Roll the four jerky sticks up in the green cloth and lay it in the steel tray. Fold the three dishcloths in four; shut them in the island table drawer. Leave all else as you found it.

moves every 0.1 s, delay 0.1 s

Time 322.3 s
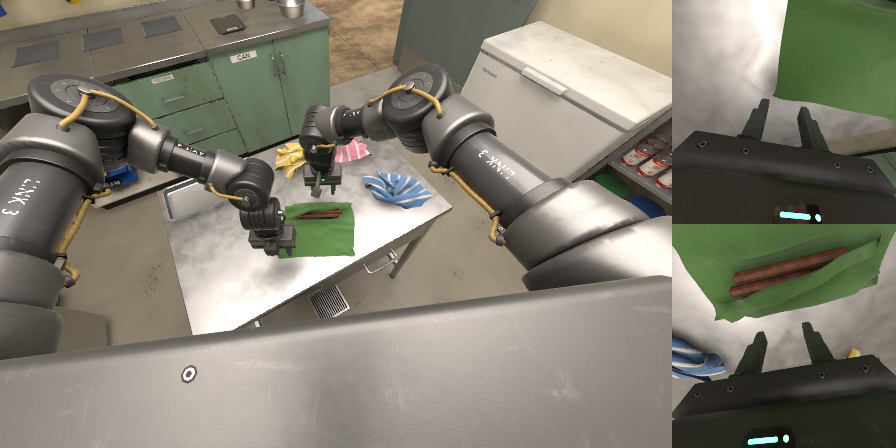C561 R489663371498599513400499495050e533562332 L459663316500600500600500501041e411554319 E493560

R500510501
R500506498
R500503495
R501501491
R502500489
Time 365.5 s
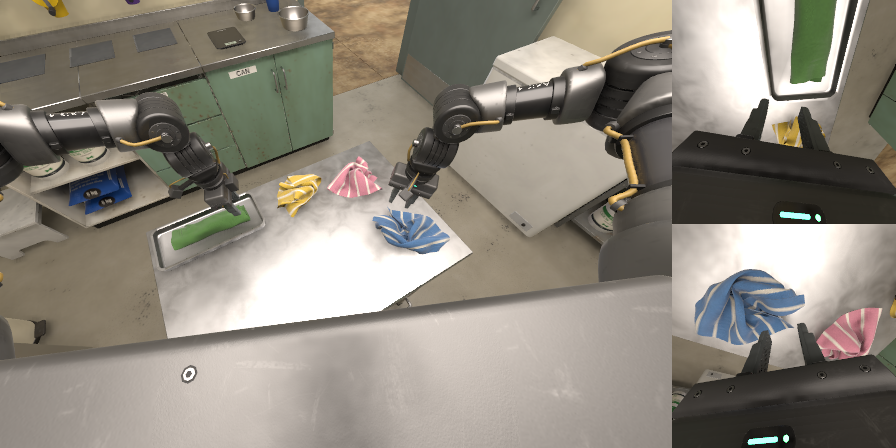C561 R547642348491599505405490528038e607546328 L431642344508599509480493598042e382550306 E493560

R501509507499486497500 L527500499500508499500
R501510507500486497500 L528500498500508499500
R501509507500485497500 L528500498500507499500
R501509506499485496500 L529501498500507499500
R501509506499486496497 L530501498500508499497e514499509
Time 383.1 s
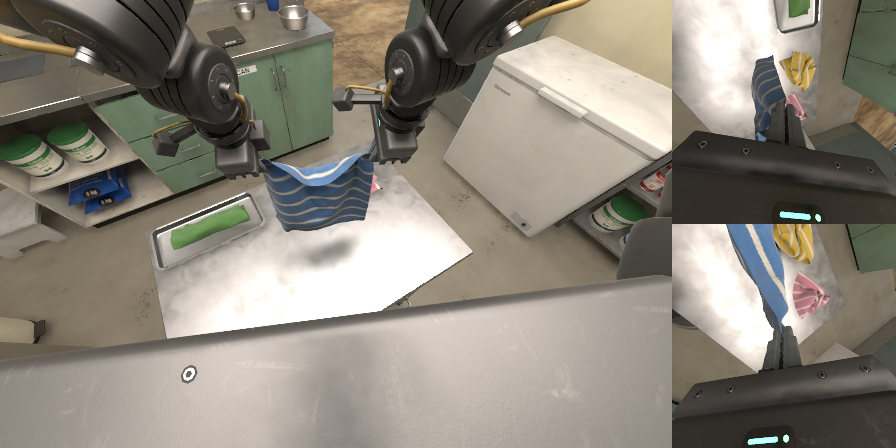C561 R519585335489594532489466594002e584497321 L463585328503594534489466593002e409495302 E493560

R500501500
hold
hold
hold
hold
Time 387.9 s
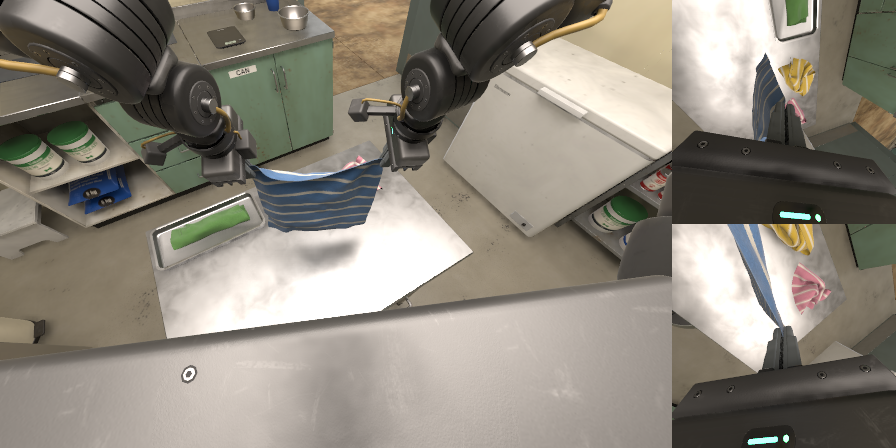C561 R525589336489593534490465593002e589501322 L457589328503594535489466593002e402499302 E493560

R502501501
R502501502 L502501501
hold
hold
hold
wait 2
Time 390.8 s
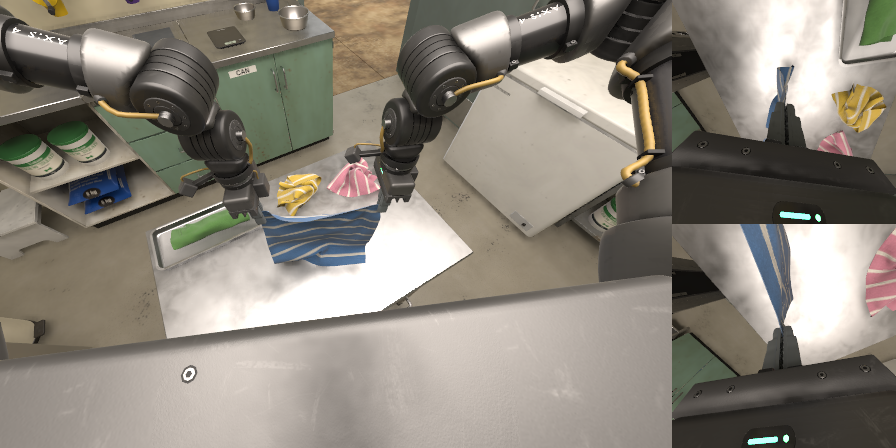C561 R526618327495599490488509599002e588524332 L457618319508599492488509599002e400523312 E493560

R497528531502500501500 L497527531502500501500e501518505
R498529532 L498528532e500519505
R498529532502500501500 L498528532502500500500e502521505
R497528530 L497528530502500500500e501520504
R497526528502500500500 L497527528502500500500
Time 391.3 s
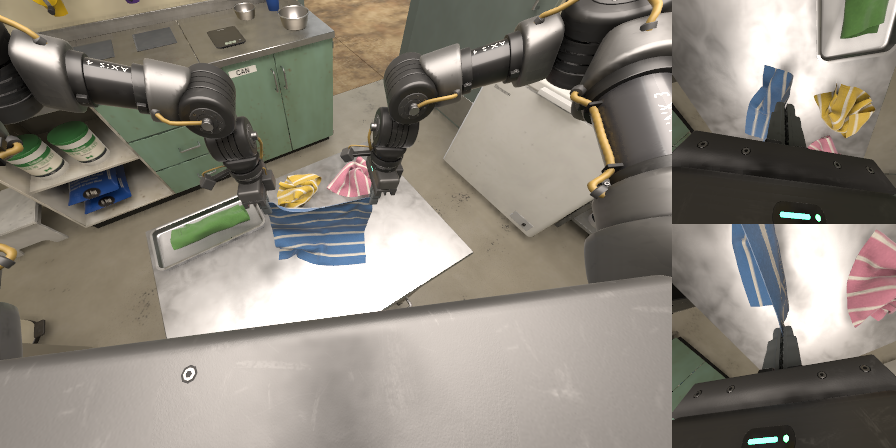C561 R524632342494599492488507599002e584535335 L455632334507600494488507599002e404533316 E493560

R498525524 L498525525502500500500
R498523521502500500500 L498522521
R499520516 L499519515502500500500
R500517509503500501500 L500516510503500501500
R501513501506500501500 L501513502506500501500
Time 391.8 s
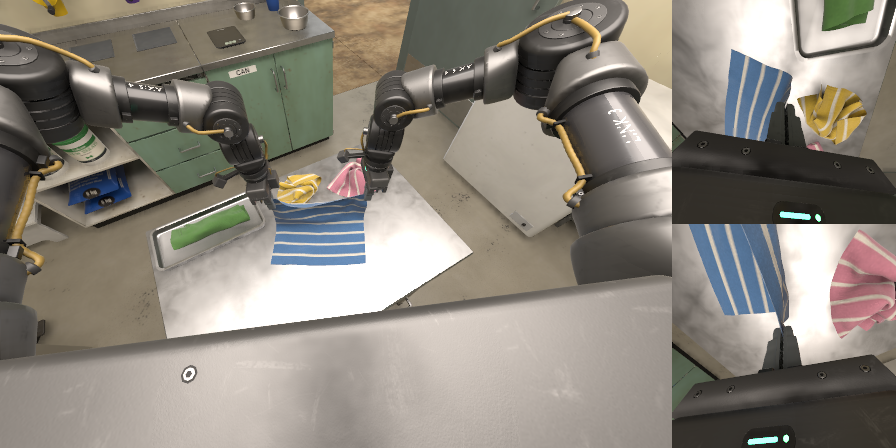C561 R523643352494600495488504599002e579542337 L454642344507600497488504599002e407541318 E493560

R503511493509501501500e499503500 L502510494509500501500
R503508485511501502500e502501500 L503508485511500501500
R503507480512500502500 L504508479511500502500
R504507478512500502500 L504507477511500502500
R505510477511500501500 L504510477511500501500
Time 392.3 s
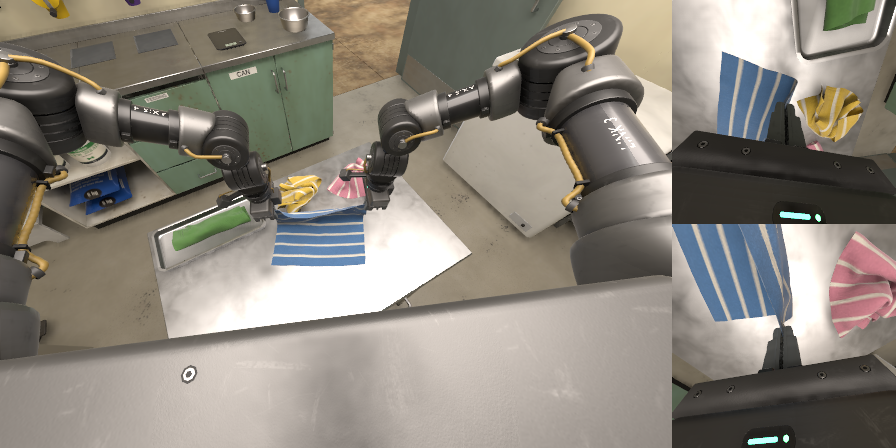C561 R524649345491599514488485598002e583547337 L455649337505599515488486598002e405545318 E493560

R504510480510500502500 L504510480510500501500
R503513481509500501500 L503512481509500501500
R503516482508500501500e483514503 L503514482509500502500e503515502
R503517483508500501500 L503516482508500501500e505515502
R503517484508500501500 L504517484508500501500e506520501
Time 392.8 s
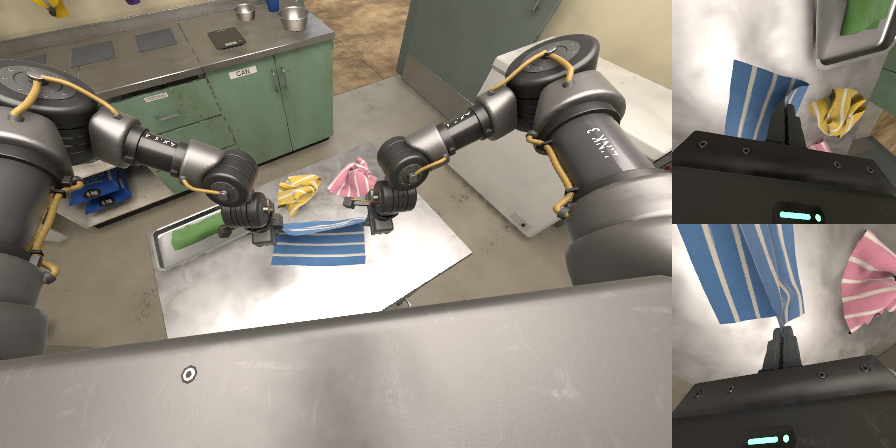C561 R525652335490595529489470595002e581551337 L456652327503595531489469595002e408549319 E493560

R503517485508500501500 L504516485508500501500e502528498
R503518485507500501500e484527499 L503518485507500501500e499534496
R503520486506499501500e489534497 L503519486506500501500e499534495
R502519488505500501500e489531496 L503519488505500501500e498533494
R503520489505500501500e488532495 L503520488505500501500e497534491
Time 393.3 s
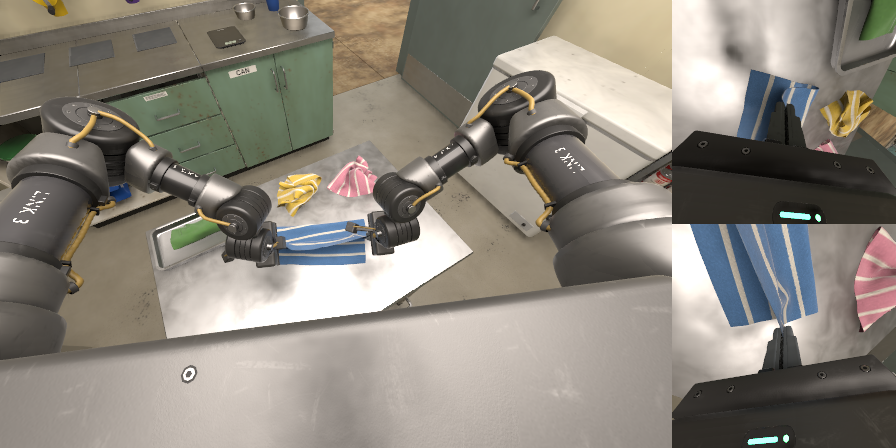C561 R526661327488591540489459591002e578566335 L457661320502591542489459591002e412565318 E493560

R503521490505500501500e491534493 L502520489505500501500e496533490
R503520491505500500500e491532494 L502519490505500501500
R502514495e489519497 L502512493
Re489507500
hold
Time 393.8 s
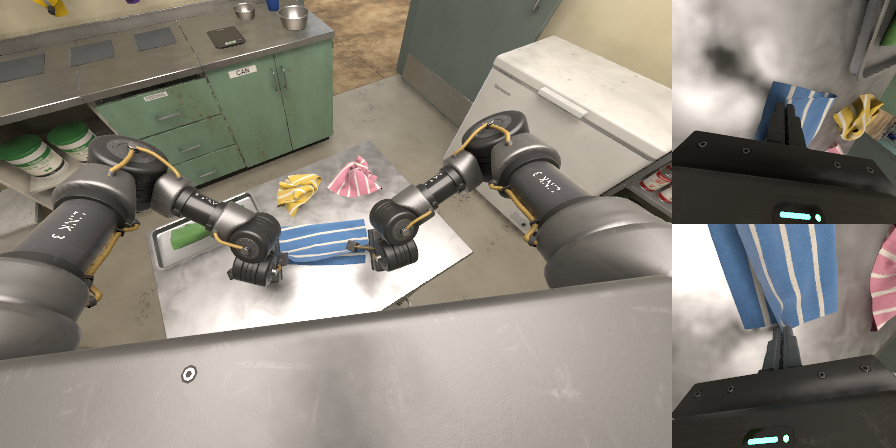C561 R526668323488588545489453588002e577577332 L457669316501588547490453588002e414576316 E493560

hold
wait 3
R502503502
hold
L502500499
hold
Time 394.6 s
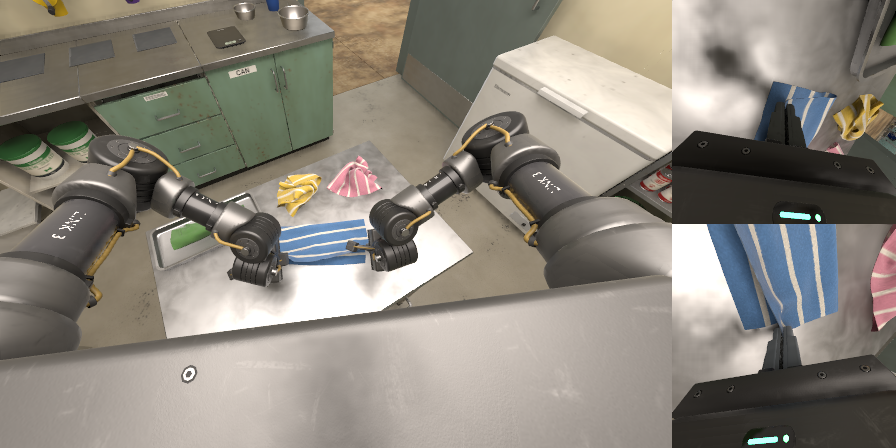C561 R527669323488588545489454588002e578577332 L458668316501588547490453588002e414576316 E493560

hold
hold
R499491501498499500500 L498489507498498499500
R497480500496497499500 L495479514496495498500
R495477499495496498500 L494476516494494497500
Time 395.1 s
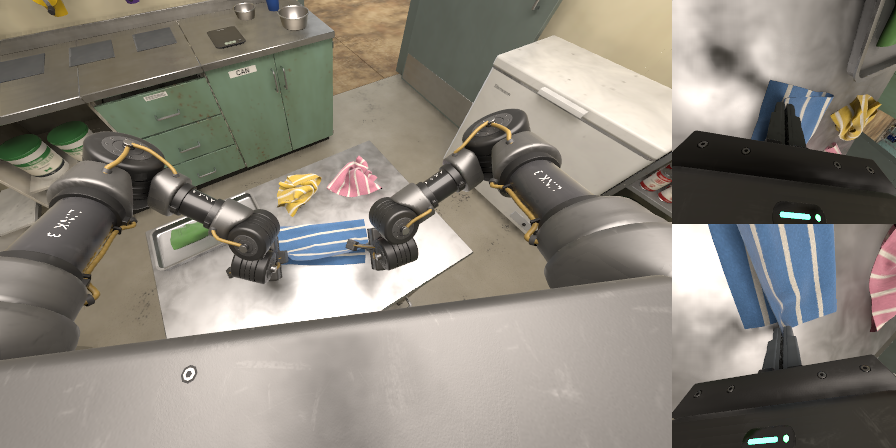C561 R525664323487590543488456589002e576574334 L456664318501589545487456589002e411571316 E493560

R494482499494497497500 L494482511493494496500
R494488499494497497500e483480507 L495488507493494496500
R495494498495497498500e485486504 L495494504495495497500
R496502493499496499500e477495502 L496501500499495498500
R497508489504496499500e459501501 L497507496504495499500
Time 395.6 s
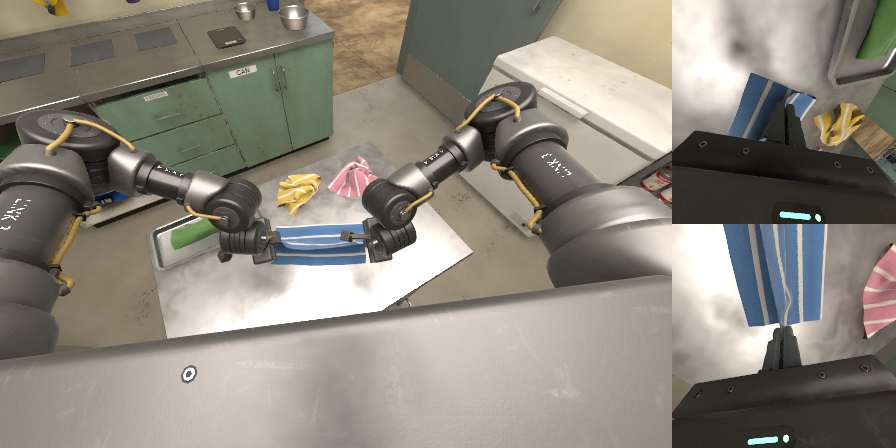C561 R523659321489593535481463591002e572566336 L453659322502593537476465590002e403564315 E493560

R498513485507496499500e442504498 L498512493507495499500
R498515484508496499500e433507494 L498514492507495499500
R499515488506497499500e445508492 L498513493505496499500
R499513493503499500500e464507493 L500512495503498500500
R501513497502500500500e477508495 L502511497502500500500
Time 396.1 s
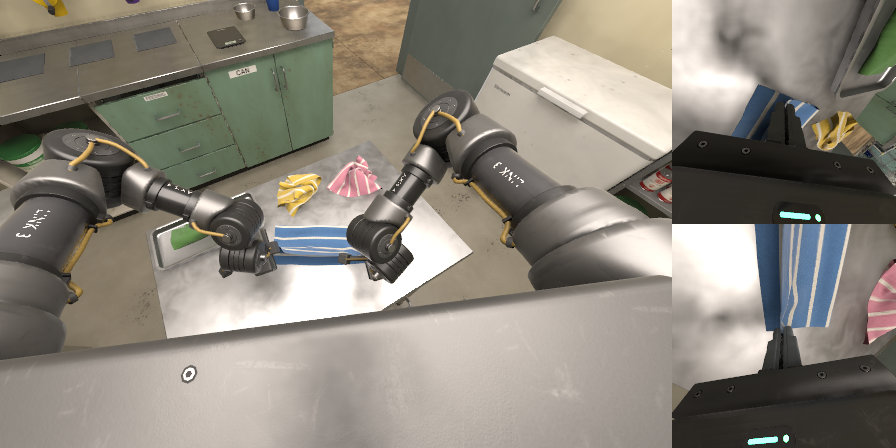C561 R522665315488589544476455586002e551570334 L452665319501589545469457585002e405572314 E493560

R503513498 L503511498502500501500
R503513498502500500500 L503510498
R502511499 L503509498502500500500
R501508500
L500502499
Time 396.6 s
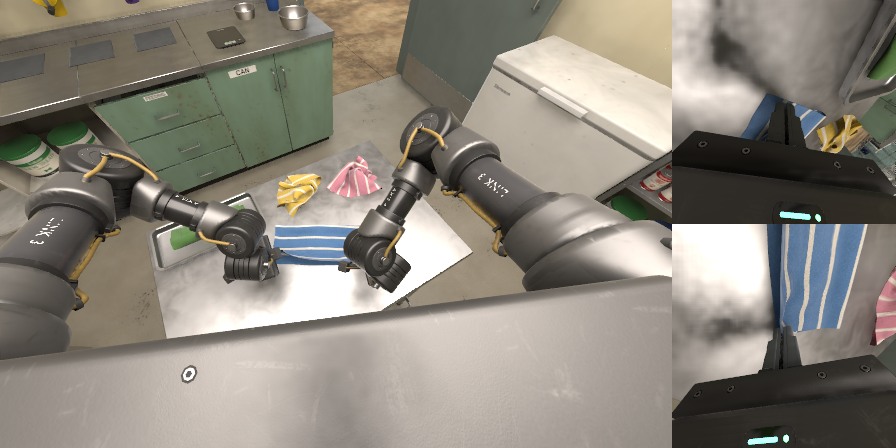C561 R521670314488588546476453585002e548575332 L452670318501588548469455584002e403577312 E493560

hold
hold
hold
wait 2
L503499500
hold
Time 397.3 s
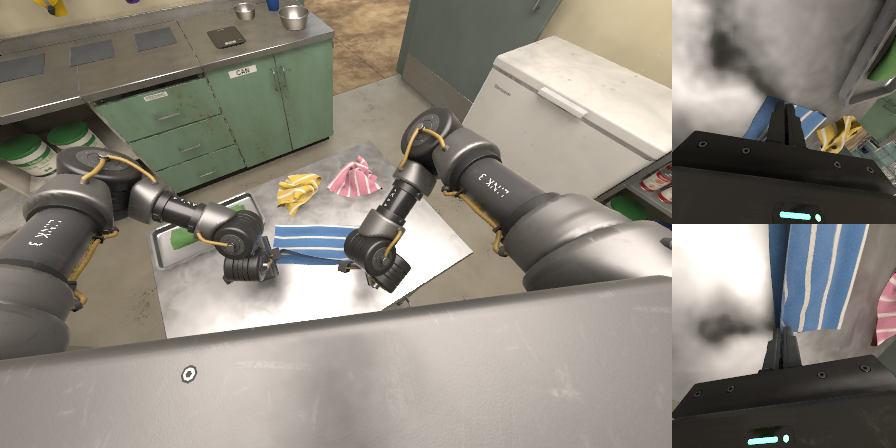C561 R522670314488588546476453585002e548575332 L452670318501588548469455584002e403577312 E493560

L503500499
hold
L502500499
hold
hold
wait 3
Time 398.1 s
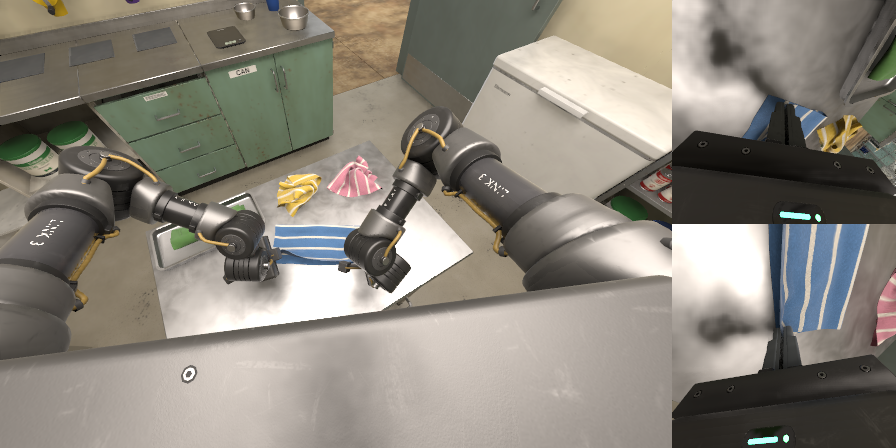C561 R522670314488588546476453585002e548575332 L452670318501588548469455584002e403577312 E493560

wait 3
R501501500500500500511 L502499499499500500511
R501500500500500500524 L502499498499500500524
R501499499 L502498498
R501499498500500500507 L502498497500500501510
R500499496e478497496 L502499495
R500499495e472495494 L502498494
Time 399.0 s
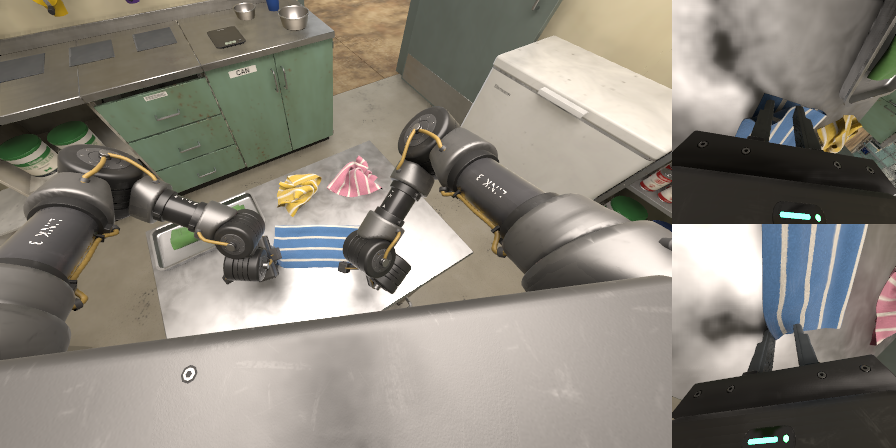C561 R522669313488588546476453585027e545575332 L452669317501588547470455584027e405577313 E493560

R501499493e468495492 L501498491
R501500491500500500503e467497490 L502498489500500500503
R501499492 L502498488
R502497495 L501496489499500500500
R503491497497497498500 L500490490496501499500
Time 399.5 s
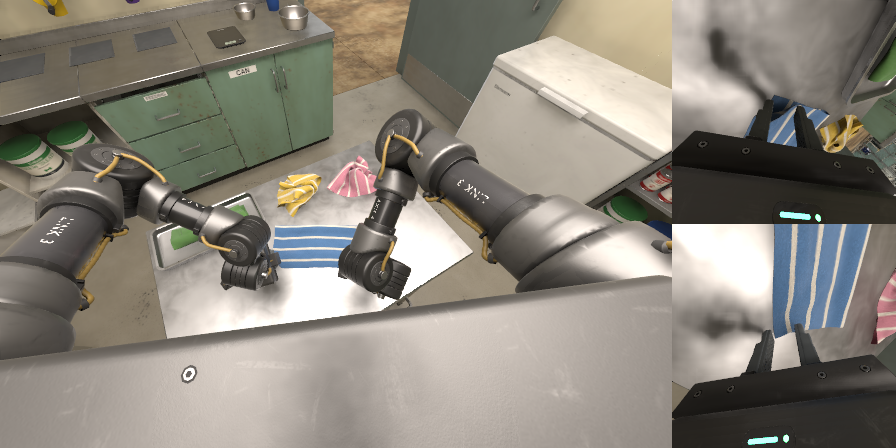C561 R521668309488588546476453585030e534573329 L452668313501588547470455584030e409577314 E493560

R504484498493493496504 L498484490493502499504
R504480499491490495500 L496479490491503498500e468474495
R504481499491489495500 L496478492491503498500
R502489500493487496500 L495480494493503498500
R500496501495485496500 L493484495495503498500
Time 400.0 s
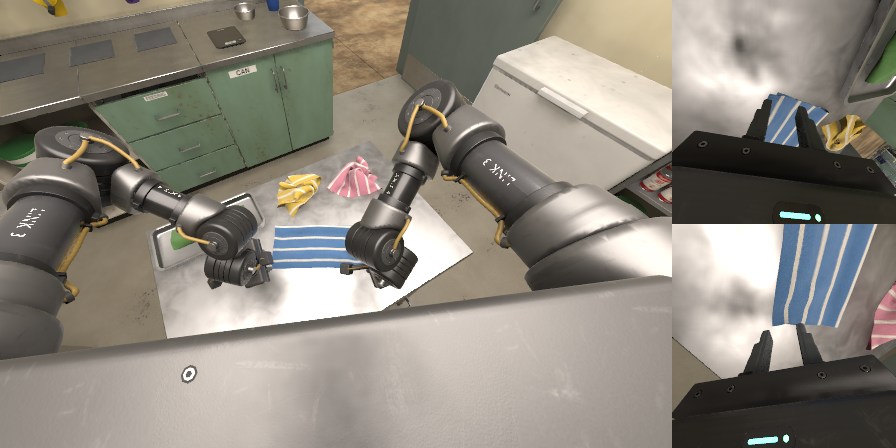C561 R523660308489594534461465585034e550562335 L450659308505593536472467590034e399566313 E493560

R499501502497484496500 L492487497496502499500
R500502503497484496500 L491488499496502499500
R500502505496484496500e523501502 L492489499496502499500
R500501506496484497503e525505499 L492489499497502499503
R500502507497484497500e520504500 L492489500497503499500
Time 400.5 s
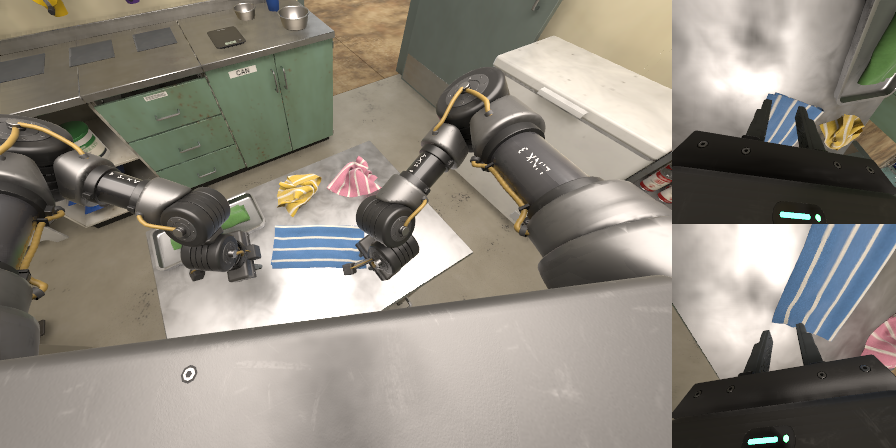C561 R522659309489596524437474573034e566562337 L445652307509595529475474593034e388559309 E493560

R501502508497484496500 L492489501497503499500
R501502508497483496500 L491491501496502499500
R499501509496484496500 L489491501496502499500
R499501511496484496500 L489492502496502499500
R498501512497484496500 L489492503497503499500
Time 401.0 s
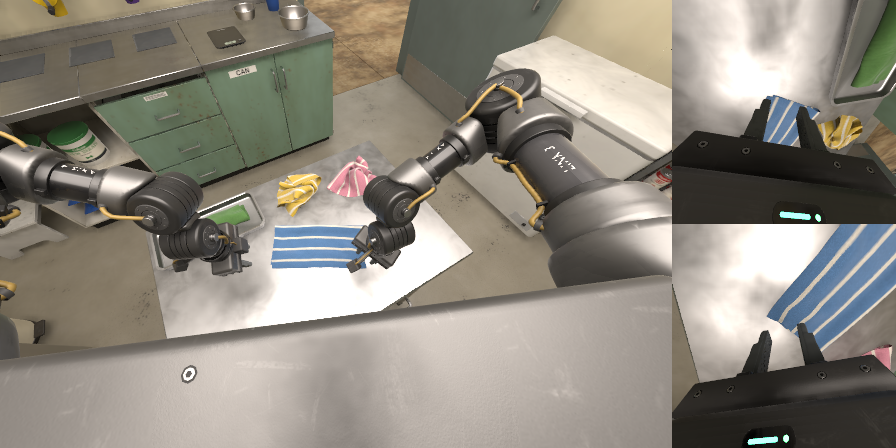C561 R521659313490598515417483554037e573561337 L439647308511597523479480596037e377554302 E493560

R499502513497483496500 L489493504497503499500
R499502513497484496500 L488493505497502499500
R499502514497484496500 L488495506496502499500
R498502514497484496503 L488496507497502499503
R498502516496484496500 L487496508497503499500
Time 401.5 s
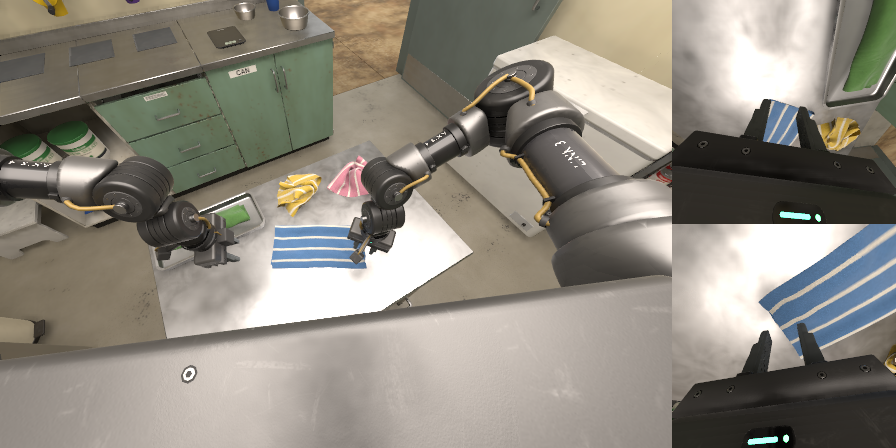C561 R520660319494600507404492528037e574558337 L433644310514598517483486597037e369551294 E493560

R497502517496484496500 L486497509497503500500
R497501518497484497500 L486498510496502500500
R497501517497485497500 L487499510497502499500
R499502512498490498500 L491500507498501499500
hold
